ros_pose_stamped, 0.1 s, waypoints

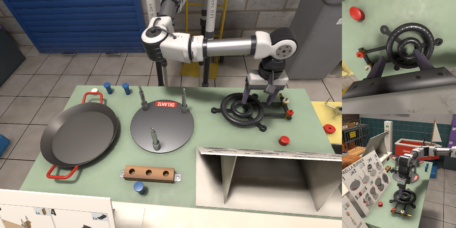R 683 266 83, 2 -1 -100, -5 -100 1, 76. Base. Camera 1148 4 616, -61 -7 -79, -3 100 -7
pose: {position: {x: 0.6827, y: 0.2662, z: 0.0835}, orientation: {x: 1.000, y: -0.024, z: 0.008, w: 0.006}}
gripper: {position: 0.0764}
base: {forward: 0.0000, left: 0.0000, turn_left: 0.000}

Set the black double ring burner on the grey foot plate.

pose: {position: {x: 0.6751, y: 0.2852, z: 0.0782}, orientation: {x: 1.000, y: -0.022, z: 0.001, w: 0.003}}
base: {forward: 0.0002, left: 0.0006, turn_left: 0.000}
